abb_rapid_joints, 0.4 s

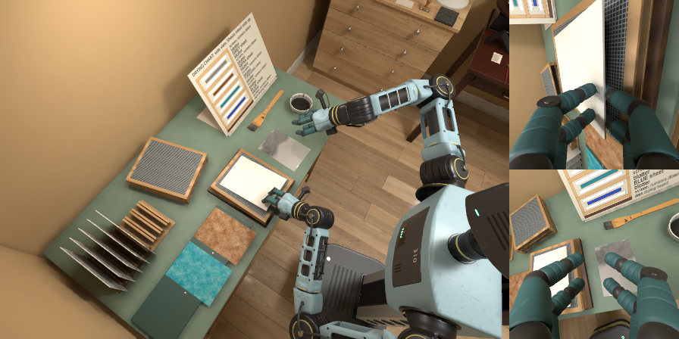R joints 116 80 -100 130 -111 75 -8, 503 -300 1051, 67 -5 -74, -38 -88 -29, 24, tips 18 -20 131, 19 20 131, -19 20 131, -19 -20 131. L joints 47 13 -68 108 5 -81 58, 520 -67 899, 76 -24 -61, -58 17 -79, 0, tips 18 9 132, 19 -5 130, -19 -5 131, -19 9 131. Torso joints 643. Base. Camera 465 309 1853, 13 -43 -89, -93 -37 4
T_ROB_R: MoveAbsJ [115.5,79.7,-99.5,129.6,-111.4,74.7,-8.0], vmax, fine, tool0;
T_ROB_R: g_MoveTo 23.8;
T_ROB_R: Set_thumb [18.2,-19.8,131.2];
T_ROB_R: Set_index [18.6,20.2,131.1];
T_ROB_R: Set_middle [-18.6,20.0,131.2];
T_ROB_R: Set_ring [-18.6,-20.1,131.1];
T_ROB_L: MoveAbsJ [46.8,12.9,-68.3,107.5,5.5,-80.9,58.4], vmax, fine, tool0;
T_ROB_L: g_MoveTo 0.0;
T_ROB_L: Set_thumb [18.4,8.7,131.9];
T_ROB_L: Set_index [18.6,-5.0,130.4];
T_ROB_L: Set_middle [-18.6,-5.0,130.5];
T_ROB_L: Set_ring [-18.6,9.5,131.3];
Set_torso [643.1];
Set_base [0.0,0.0,0.0];

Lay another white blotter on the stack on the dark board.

T_ROB_R: g_MoveTo 24.1;
T_ROB_R: Set_thumb [18.2,-19.5,131.2];
T_ROB_R: Set_index [18.6,20.4,131.2];
T_ROB_R: Set_middle [-18.6,19.5,130.7];
T_ROB_R: Set_ring [-18.6,-20.3,131.1];
T_ROB_L: MoveAbsJ [49.3,10.0,-65.4,103.6,12.9,-84.5,54.7], vmax, fine, tool0;
T_ROB_L: g_MoveTo 5.5;
T_ROB_L: Set_thumb [18.4,13.4,131.8];
T_ROB_L: Set_index [18.6,-9.8,130.5];
T_ROB_L: Set_middle [-18.6,-9.8,130.6];
T_ROB_L: Set_ring [-18.6,14.3,131.3];
